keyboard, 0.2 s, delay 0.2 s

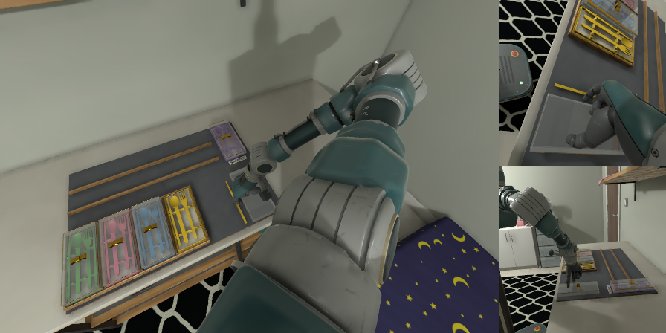R 4 675 324, 32 95 4, -94 32 -13, 48, tips 16 3 124, 15 90 125, 7 44 74, -10 40 66, -21 39 59. Base. Head -56 55. Camera 715, 0 82 57, 100 0 0

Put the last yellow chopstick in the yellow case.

> a5 s2
